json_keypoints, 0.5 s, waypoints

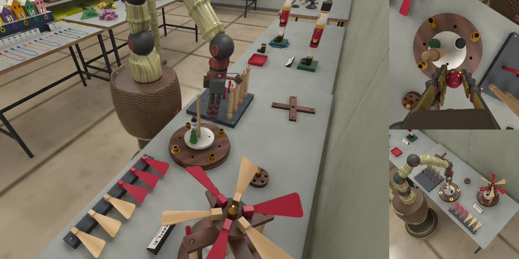R 500 -170 156, -10 -4 -99, -50 87 2, 31. Base. Camera 814 -846 726, -38 65 -66, 87 48 -3
{"arm": {"points": [511.5, -166.1, 275.7, 512.5, -192.4, 155.9, 487.1, -148.4, 156.8]}, "base": [0.0, 0.0, 0.000]}

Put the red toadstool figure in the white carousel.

{"arm": {"points": [515.1, -189.6, 242.0, 507.9, -203.4, 122.6, 499.0, -185.5, 122.7]}}
